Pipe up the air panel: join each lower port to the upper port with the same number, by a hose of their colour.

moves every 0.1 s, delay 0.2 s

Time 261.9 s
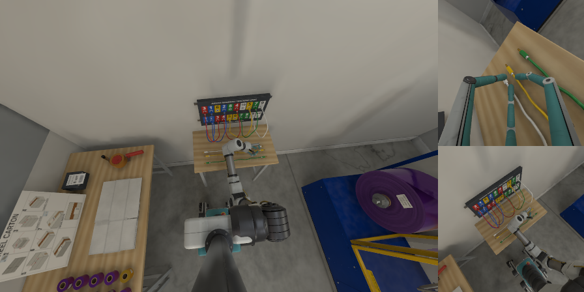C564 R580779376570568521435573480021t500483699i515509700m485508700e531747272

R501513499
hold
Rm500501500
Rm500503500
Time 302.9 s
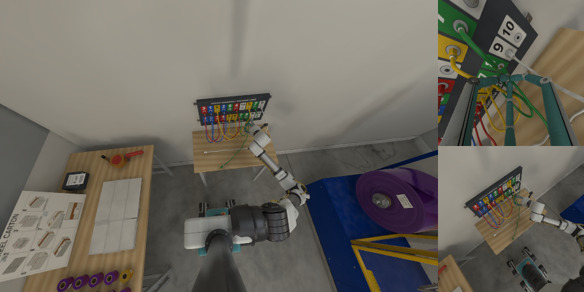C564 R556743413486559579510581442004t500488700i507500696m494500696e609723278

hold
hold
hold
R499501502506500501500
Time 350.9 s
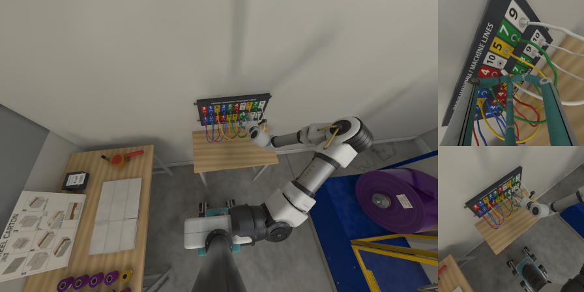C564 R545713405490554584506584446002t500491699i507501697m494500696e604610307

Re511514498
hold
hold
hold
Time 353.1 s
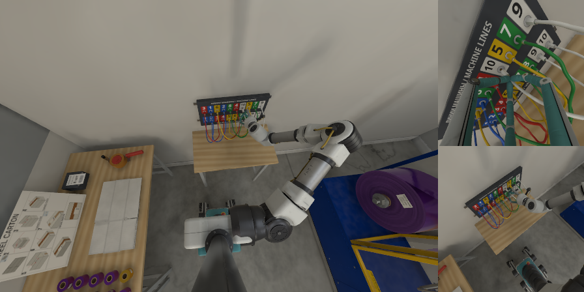C564 R545716414490553584506585448001t500492699i507502697m494501696e607619311

R498502503521500503500
R497502503522500502500e496532515
R497503503522500502500e476515525
R496502503521500502500e456499534
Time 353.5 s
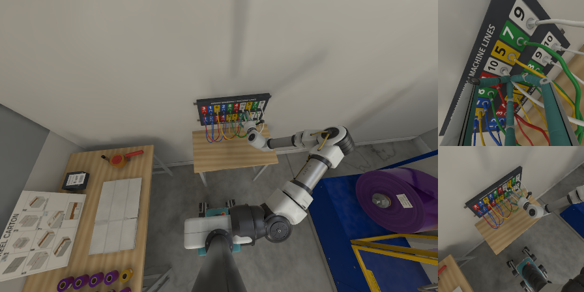C564 R545716415489535593504594466001t500492699i507501697m494500696e610631313

R496499507515499502500e457494529
R496497512e469493519
R498496514504500501500
R499495515
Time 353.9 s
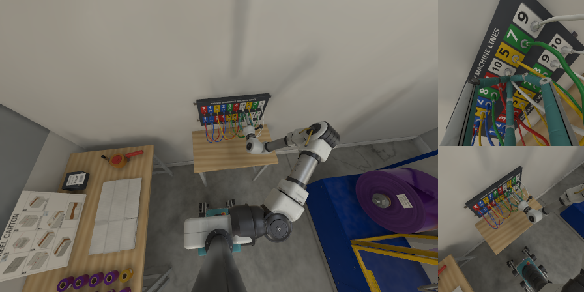C564 R544716416488514598502599486002t500491699i507501696m494500696e600634322

R499496515
R498496514
R498497511
hold
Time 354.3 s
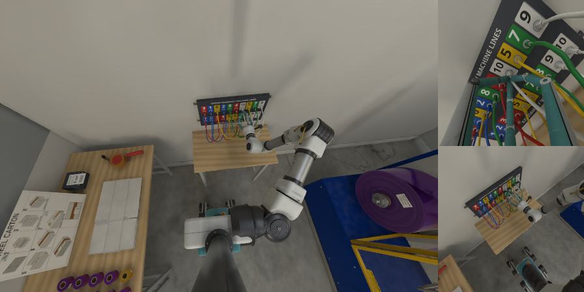C564 R544716419488511599501599489001t500492699i507502696m494500696e596633325

hold
R499496504
R500496498
R500496495e509502495
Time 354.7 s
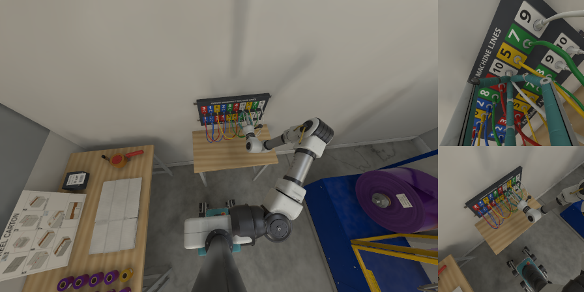C564 R544716419488511599501599489001t500492698i507502696m494501695e596633325

R500496495e510504495
R500496496
hold
hold
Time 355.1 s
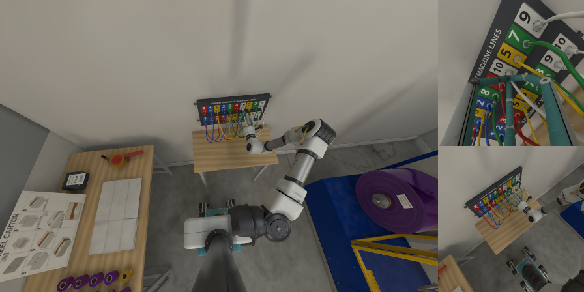C564 R544716416488511599501599489002t500490700i507501696m494499695e598633323

hold
R499497497
R499497496
hold
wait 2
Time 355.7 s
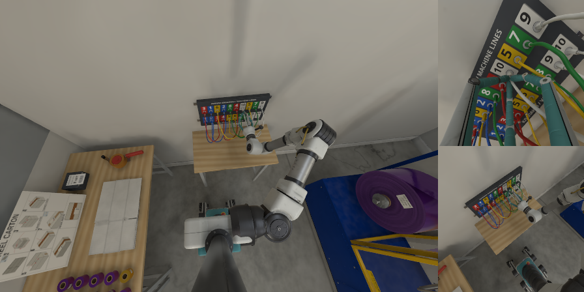C564 R545716416488511599501599489002t500490700i507501696m494499695e599633322

Rt500492500i509509504m490511505
Rt500484499i516514504m483516505
Rt500484500i522516504m477519505
Rt500492500i511507500m482513501
Ri503501499m489507500
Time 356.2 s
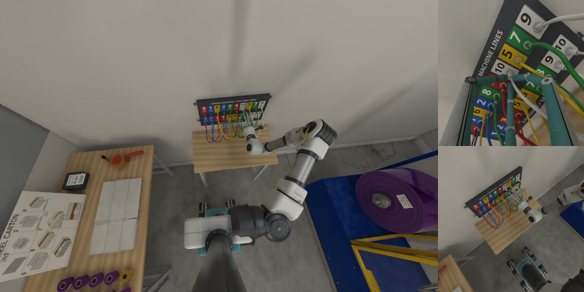C564 R545715415488510599501599490022t500481699i514509699m486508699e599633322

Rt500501500m495503499
Ri499499500m500500499
Ri499499500m502498499
Ri499499500m504496500
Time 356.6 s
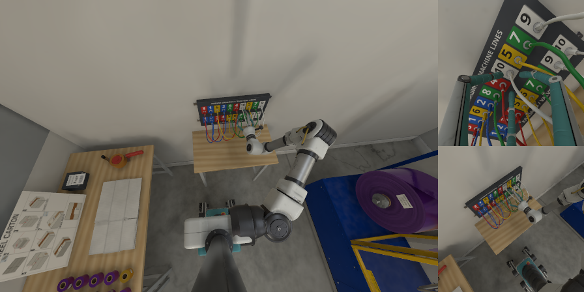C564 R545715415488510599501599490049t500474699i524515699m468520700e599633322

R499499499m504496500
Rm504496500
Rm504497500
R500496491m504497500e510504494
R502492476e523506485
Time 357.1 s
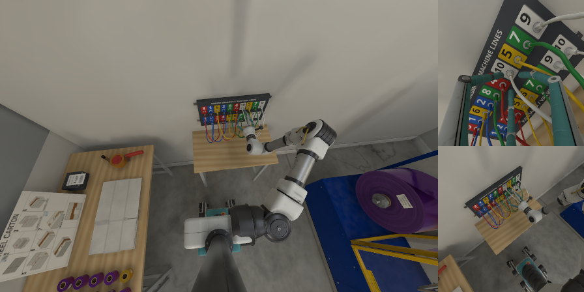C564 R545716415488510599501599490043t500474699i523514699m474516700e599633322

R505487458499500499500m502499500e534501475
R508482444497498499500e539491466
R510480436494496499500m499500500e542480456
R512482433490494498500e545473445
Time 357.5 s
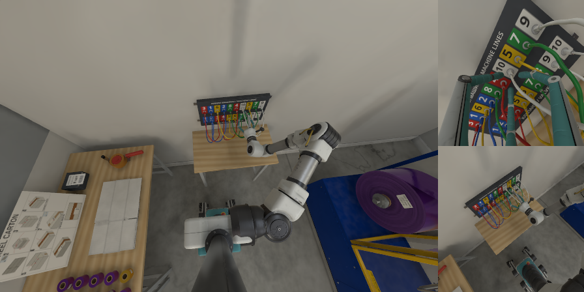C564 R546713407488511599501599489039t500474699i523514699m478513700e607633316

R512487435488493498500e543475440
R511492441489493498500e537479443
R508497455492495499500
R504500474
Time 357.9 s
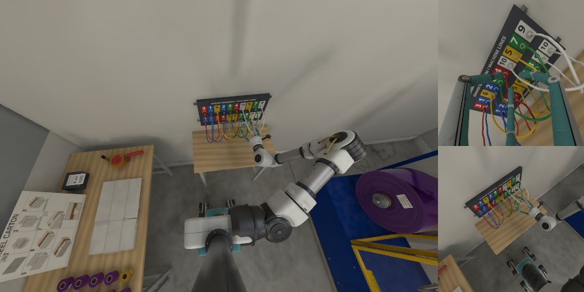C564 R549709389483520596504598480039t500474699i523513699m477513700e618626303

R500500489
hold
hold
hold
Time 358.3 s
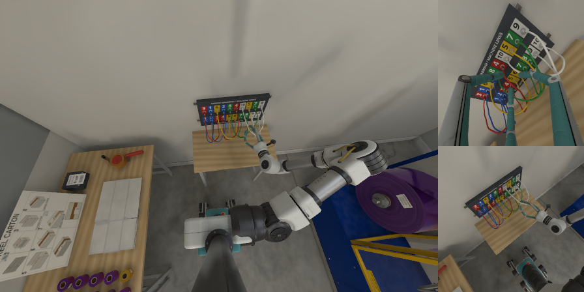C564 R551709378479527594506596473039t500474699i523513699m477513700e623623293

hold
hold
hold
hold
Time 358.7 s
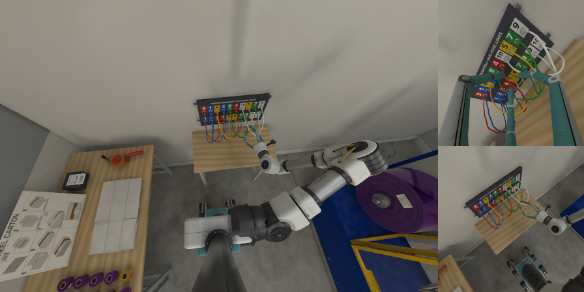C564 R551709378479527594506596473039t500474699i523513699m477513700e623623293

hold
hold
hold
hold
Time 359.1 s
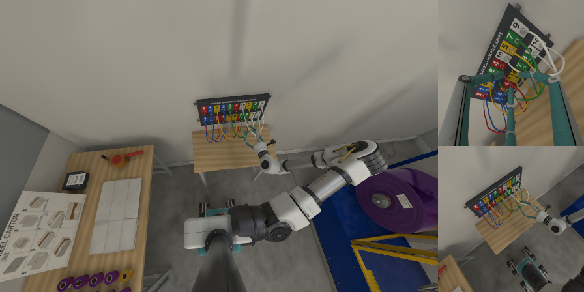C564 R551709378479527594506596473039t500474699i523513699m477513700e623623293

done
